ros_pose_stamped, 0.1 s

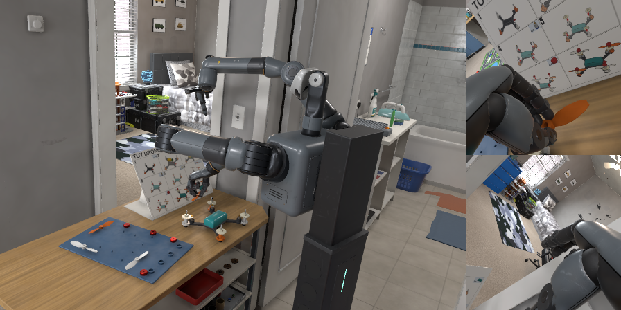R 685 -26 470, 24 -36 -90, 86 -36 37, 96, tips 17 -13 122, 29 106 123, 6 107 125, -18 107 121. L 515 101 128, 2 2 -100, -81 -58 -2, 9, tips 16 -32 123, 24 -58 125, 6 -57 125, -13 -41 58. Base. Camera -689 1024 828, 70 -64 -32, -65 -75 8
right_pose: {position: {x: 0.6853, y: -0.0265, z: 0.4702}, orientation: {x: 0.823, y: 0.523, z: 0.006, w: 0.220}}
right_gripper: {position: 0.0960}
right_thumb: {thumb_x: 0.0169, thumb_y: -0.0127, thumb_z: 0.1219}
right_index: {index_x: 0.0291, index_y: 0.1060, index_z: 0.1235}
right_middle: {middle_x: 0.0056, middle_y: 0.1070, middle_z: 0.1246}
right_ring: {ring_x: -0.0180, ring_y: 0.1068, ring_z: 0.1211}
left_pose: {position: {x: 0.5147, y: 0.1007, z: 0.1276}, orientation: {x: -0.890, y: 0.456, z: -0.004, w: 0.011}}
left_gripper: {position: 0.0086}
left_thumb: {thumb_x: 0.0163, thumb_y: -0.0321, thumb_z: 0.1235}
left_index: {index_x: 0.0244, index_y: -0.0575, index_z: 0.1249}
left_middle: {middle_x: 0.0056, middle_y: -0.0567, middle_z: 0.1246}
left_ring: {ring_x: -0.0134, ring_y: -0.0412, ring_z: 0.0575}
base: {forward: 0.0000, left: 0.0000, turn_left: 0.000}

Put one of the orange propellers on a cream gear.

right_pose: {position: {x: 0.6852, y: -0.0265, z: 0.4699}, orientation: {x: 0.823, y: 0.523, z: 0.006, w: 0.220}}
right_thumb: {thumb_x: 0.0168, thumb_y: -0.0127, thumb_z: 0.1219}
right_index: {index_x: 0.0291, index_y: 0.1059, index_z: 0.1235}
left_pose: {position: {x: 0.5236, y: 0.0417, z: 0.1274}, orientation: {x: -0.832, y: 0.554, z: -0.005, w: 0.010}}
left_gripper: {position: 0.0000}
left_thumb: {thumb_x: 0.0174, thumb_y: -0.0432, thumb_z: 0.1203}
left_index: {index_x: 0.0235, index_y: -0.0512, index_z: 0.1228}
left_middle: {middle_x: 0.0056, middle_y: -0.0503, middle_z: 0.1217}
left_ring: {ring_x: -0.0133, ring_y: -0.0413, ring_z: 0.0575}
